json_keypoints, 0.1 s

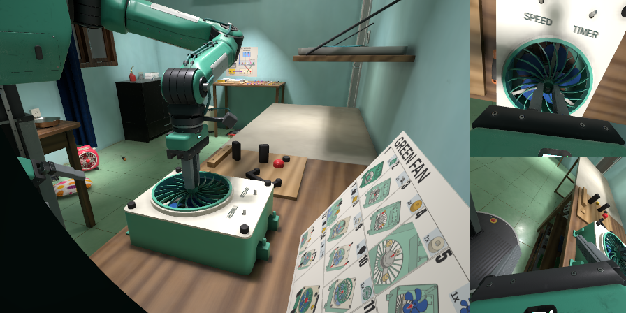R 268 -3 863, -13 81 -57, 60 52 61, 110. L 507 177 881, 1 0 -100, 31 -95 0, 18. Base. Camera 894 -204 1153, -53 76 -37, 82 57 -1
{"right": {"points": [284.0, -100.6, 931.2, 229.1, -37.2, 823.5, 306.6, 30.9, 902.7]}, "left": {"points": [506.6, 177.0, 1001.4, 513.3, 158.8, 881.5, 501.6, 194.9, 881.4]}, "base": [0.0, 0.0, 0.000]}

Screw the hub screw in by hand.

{"right": {"points": [283.9, -100.6, 931.4, 229.0, -37.2, 823.7, 306.6, 30.9, 902.7]}, "left": {"points": [507.0, 176.5, 1001.5, 521.0, 163.1, 881.5, 494.4, 190.2, 881.4]}, "base": [-0.1, 0.0, 0.000]}
